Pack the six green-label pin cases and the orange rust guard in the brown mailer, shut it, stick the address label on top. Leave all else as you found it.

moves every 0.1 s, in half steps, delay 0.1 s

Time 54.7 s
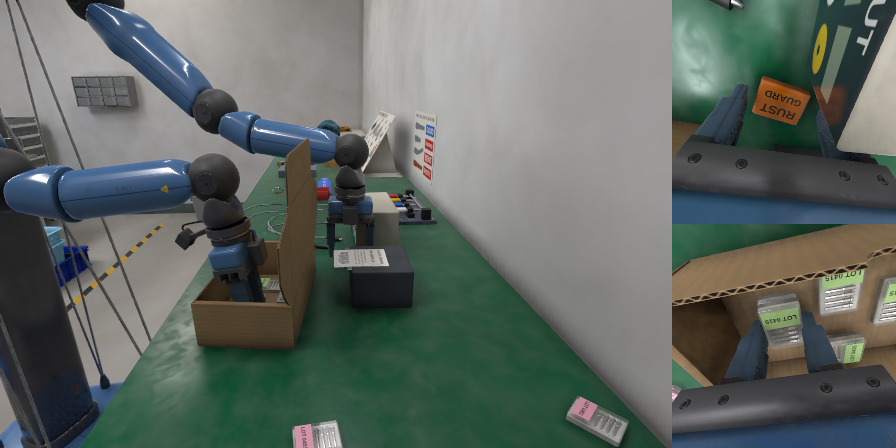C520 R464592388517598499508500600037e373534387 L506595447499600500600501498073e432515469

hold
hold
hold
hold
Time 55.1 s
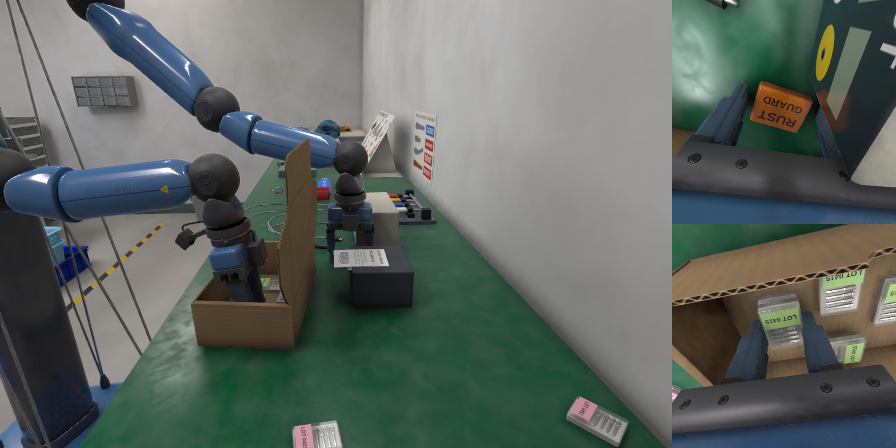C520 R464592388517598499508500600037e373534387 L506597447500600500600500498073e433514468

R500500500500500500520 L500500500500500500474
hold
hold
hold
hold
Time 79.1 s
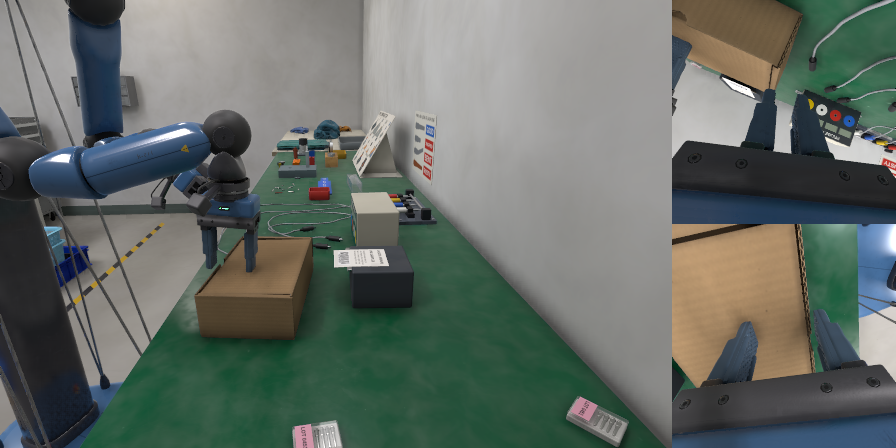C520 R452578402492600500401492506060e378531392 L443568446575562480505525597020e340537512

R559466514500496470500 L521478497525522510500
R583472519500496459500 L527488497532530514500
R594484523501496450500 L530502494535536514500
R597490523499496449500 L530508494535540514500
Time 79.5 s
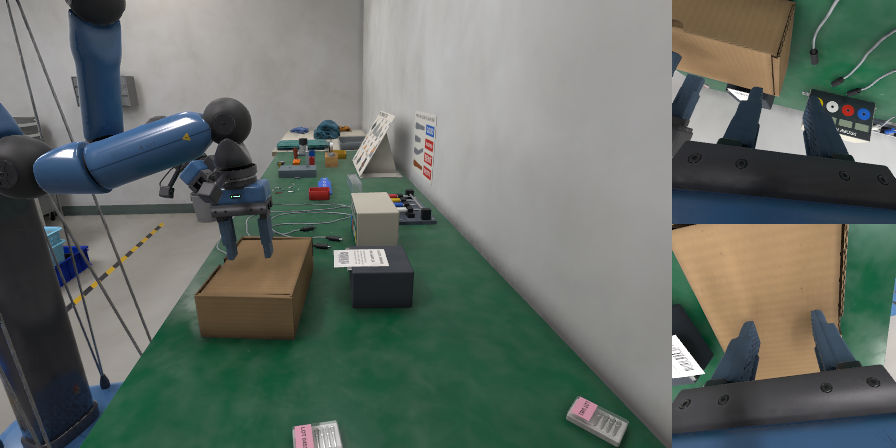C520 R466573405516599501401516504041e379530394 L448566445566572480522507597044e347542501

R597488523498496448500 L529508496533542516500
R597494523500498446500 L529508496530542516500
R594508523500498446500 L530508494528544515500
R581530521498498453500 L529508496528544515500
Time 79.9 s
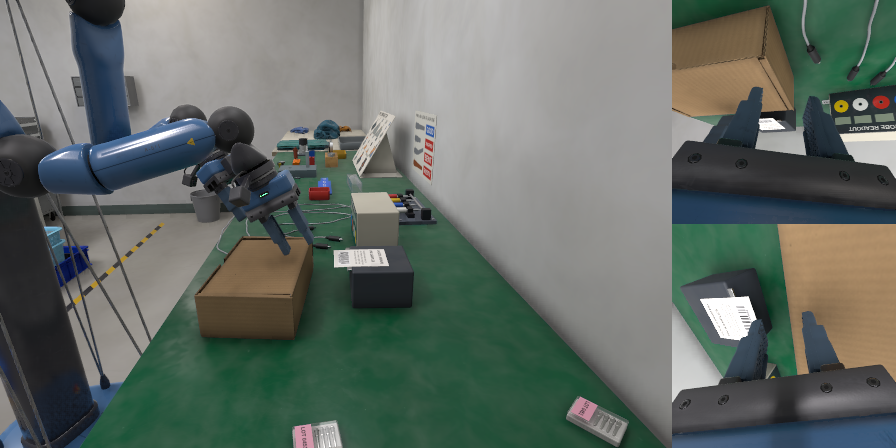C520 R488572410553585500415553501038e378530396 L455568444551584480552489585044e360545491

R566544516499498463500 L530506497525546515500
R549532509500498476500 L529506496522548515500
R535512503501498489500 L529506496519548515500
R521494500501500486500 L529506496516548515500
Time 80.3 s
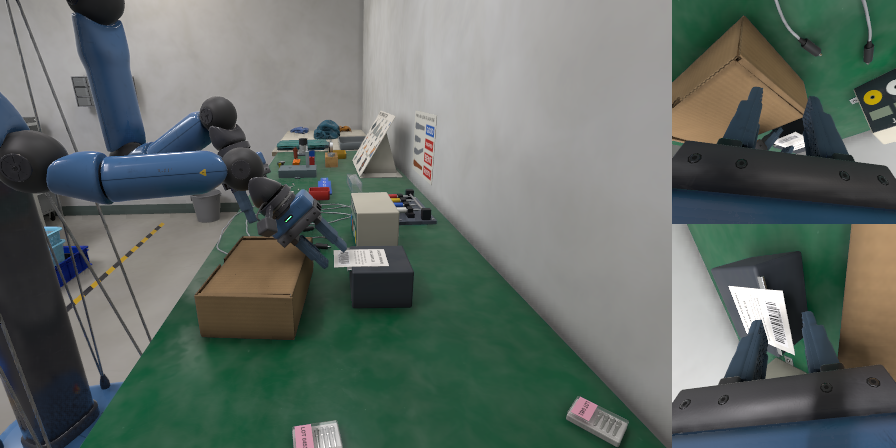C520 R501579413571571501429571499038e382527397 L461569443533592481580483558044e376544484

R508482500500500476500 L529504496515548516500
R499488501499500482500 L527504497513550515500
L527502494511552515500
R500498500 L529504496508550515500
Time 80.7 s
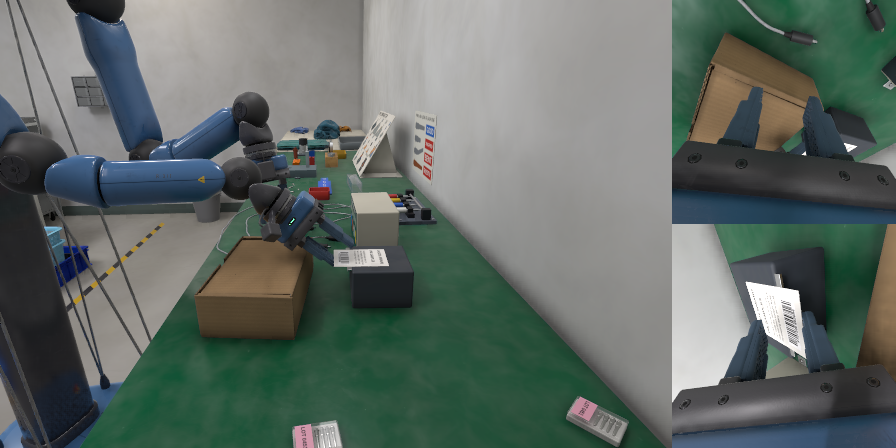C520 R503576413579562500438579499038e379530397 L468571442515597482597490521044e391541478

L527504497505546514500
L517502498502530509500
hold
L497498500500500500500
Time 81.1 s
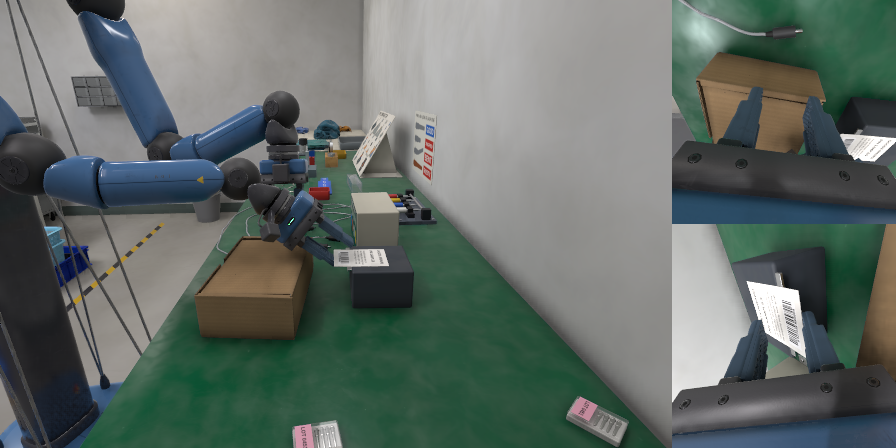C520 R503577413578562500438578499038e379530397 L473571441501598483600498493044e400538476

hold
R500498500500500500462
R500500500
hold
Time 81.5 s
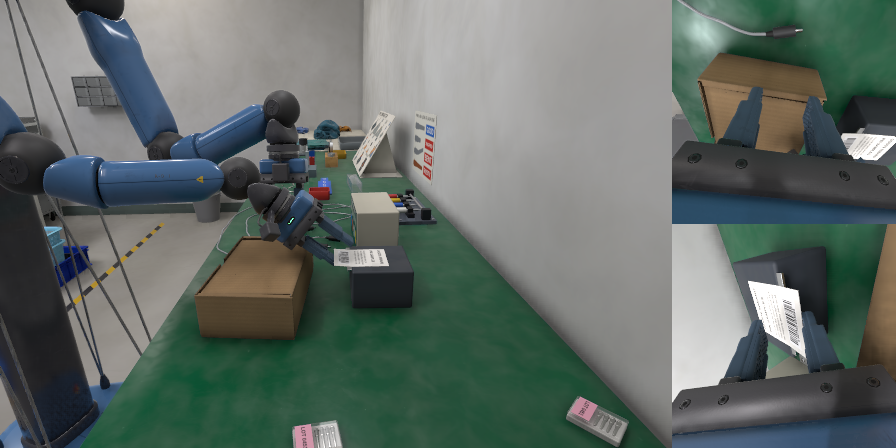C520 R503576413579562500438579499038e379530397 L472571441501598482600498494044e400538476

hold
hold
hold
hold
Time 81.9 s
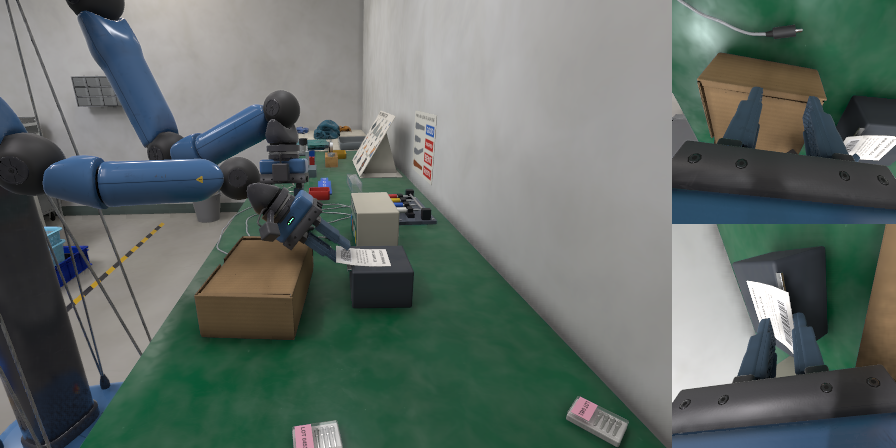C520 R503576413579562500438579499007e379530397 L472571441501598483600498494044e400538476

hold
R494496500
R477470499
R456440499501500499500
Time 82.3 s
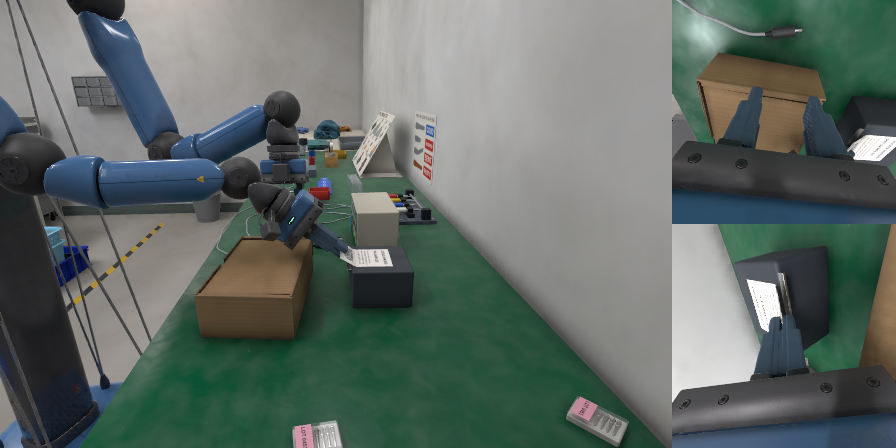C520 R502575413579562500438579499001e377531396 L472571441501598482600498494044e400538476

R436428499500502494500
R422434495500504492500
R408456489501506489500
R400478486499506487500 L500500500
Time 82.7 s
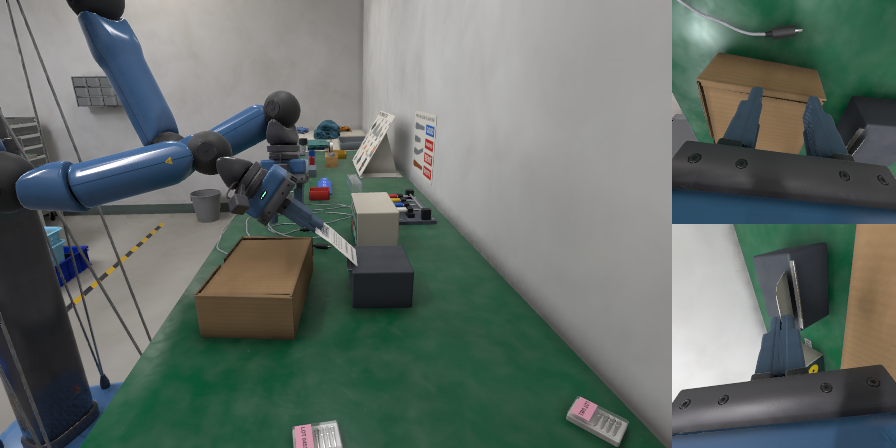C520 R487561412581558499442581501000e359540394 L472571441501598482600498494044e400538476

R395494482499508487500
R399506481499508487500
R424530488
R449552495500502497500
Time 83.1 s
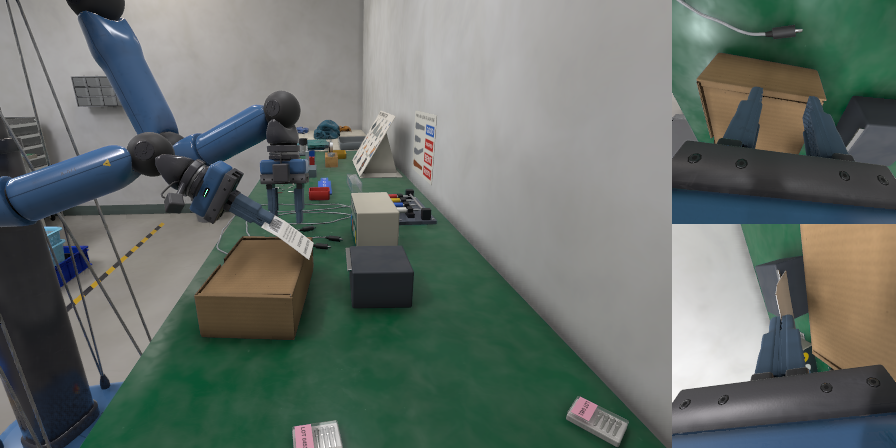C520 R465561409586551495449586503000e337545389 L472571441501598482600498494044e400538476

R467552500
R476542500
R484536501
R487534501
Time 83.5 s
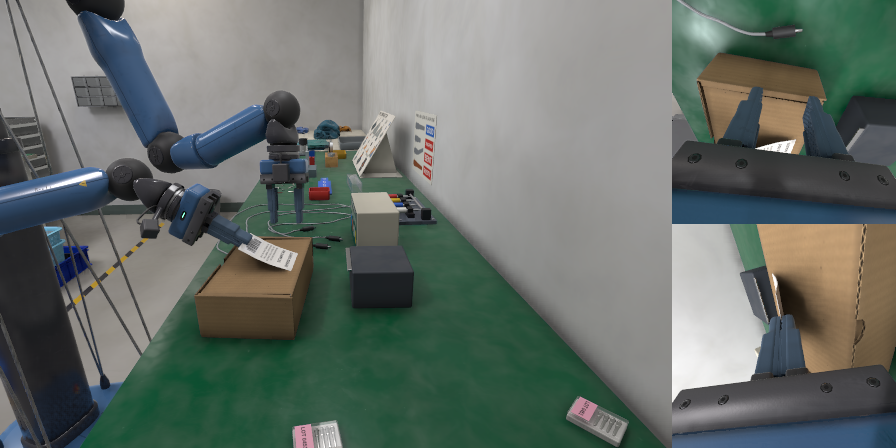C520 R458571409586550494450587504000e331545387 L472571441501598482600498494044e400538476

R493518501
hold
hold
hold
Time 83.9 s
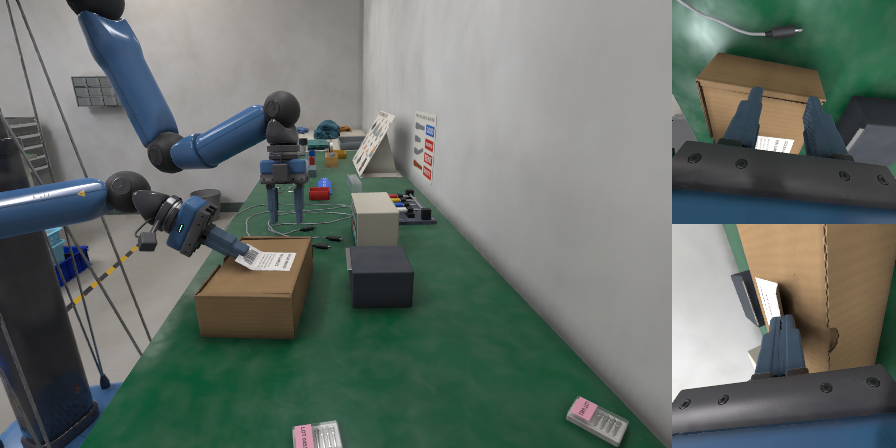C520 R457575409586550494450587504000e331545387 L472571441501598483600498494044e400538476

R497500500500498500514
hold
R497498500500500500500
hold
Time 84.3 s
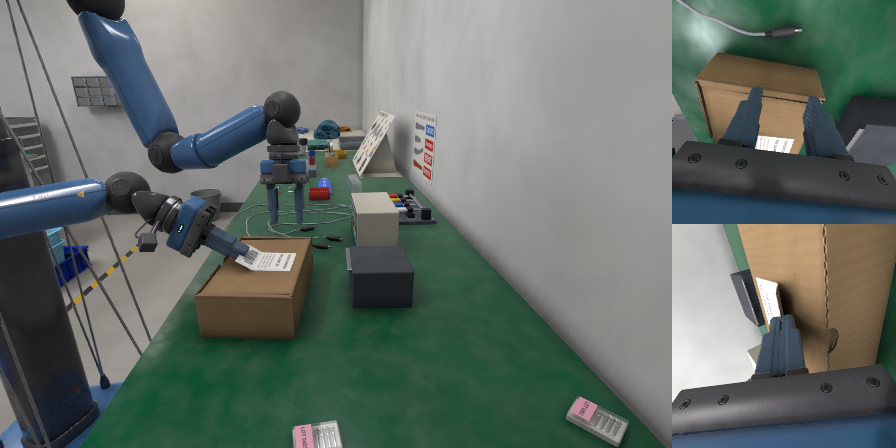C520 R457575409587550495450587503000e330545386 L472571441501598483600498494044e400538476

hold
R500500500
R487492501 L498502480503500500500
R466480501 L495508445510500499500
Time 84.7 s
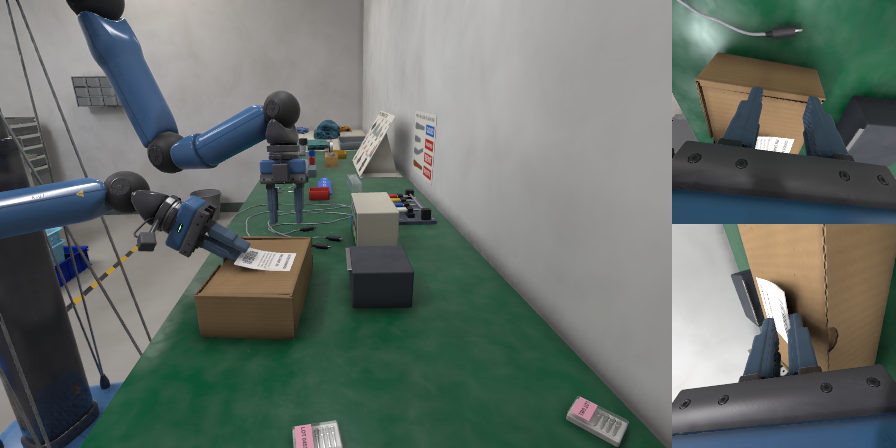C520 R457574409586550495450587503014e329545386 L472571441501599483600498494044e400538475

R448474485 L492512418516500499500
R441476453 L491512410517500498500
R438480429 L491510413516500499500
R438482424 L494512422513500499500
